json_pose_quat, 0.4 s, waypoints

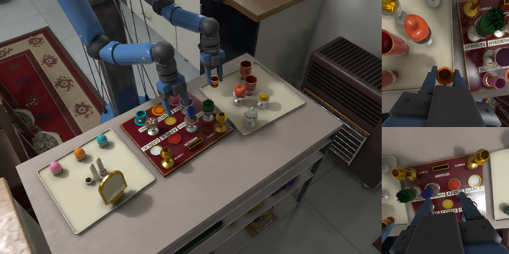R 540 -65 161, 24 0 -97, 1 -100 0, 69. L 459 195 93, 32 -12 -94, -34 -94 0, 40. Base. Camera 1229 -520 1029, -51 38 -77, 62 78 -2
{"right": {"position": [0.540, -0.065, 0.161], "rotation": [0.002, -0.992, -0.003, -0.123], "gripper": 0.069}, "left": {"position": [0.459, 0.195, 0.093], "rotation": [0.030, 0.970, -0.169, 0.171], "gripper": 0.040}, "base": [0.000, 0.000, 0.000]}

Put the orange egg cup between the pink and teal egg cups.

{"right": {"position": [0.488, -0.200, 0.138], "rotation": [-0.001, -0.990, -0.001, -0.144], "gripper": 0.058}, "left": {"position": [0.431, 0.091, 0.116], "rotation": [0.044, 0.951, -0.258, 0.167], "gripper": 0.036}}
